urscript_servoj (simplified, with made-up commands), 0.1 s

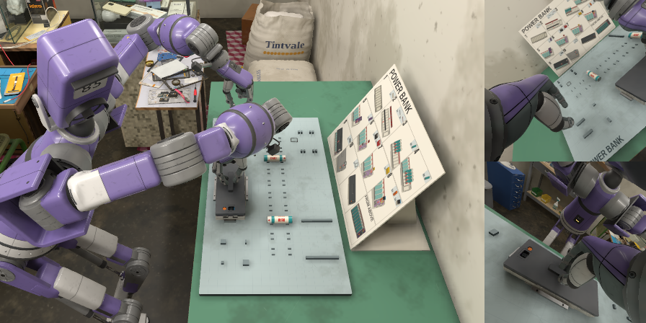R joints 147 2 -121 62 -26 104 49, 468 1 51, -2 -2 -100, -100 -1 2, 9, tips 15 36 124, 24 60 125, 7 60 125, -10 43 56. L joints 149 73 -94 121 85 -75 40, 489 252 111, 0 -1 -100, -98 18 0, 13, tips 15 -27 124, 15 -66 125, 6 -43 74, -10 -40 66. Torso joints 341. Base. Camera 509 -857 911, -1 73 -68, 100 0 -1
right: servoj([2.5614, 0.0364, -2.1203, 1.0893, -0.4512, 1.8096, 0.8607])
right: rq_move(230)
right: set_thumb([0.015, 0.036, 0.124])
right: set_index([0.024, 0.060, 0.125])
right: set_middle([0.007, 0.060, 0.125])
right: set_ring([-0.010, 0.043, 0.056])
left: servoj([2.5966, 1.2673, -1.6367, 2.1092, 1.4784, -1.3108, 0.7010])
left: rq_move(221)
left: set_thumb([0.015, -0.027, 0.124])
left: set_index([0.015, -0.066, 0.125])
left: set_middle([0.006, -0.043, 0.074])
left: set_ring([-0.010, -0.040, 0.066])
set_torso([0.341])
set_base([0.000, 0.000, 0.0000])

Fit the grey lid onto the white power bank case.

right: servoj([2.5614, 0.0379, -2.1206, 1.0938, -0.4540, 1.8036, 0.8615])
right: rq_move(255)
right: set_thumb([0.016, 0.048, 0.120])
right: set_index([0.023, 0.054, 0.123])
right: set_middle([0.006, 0.055, 0.123])
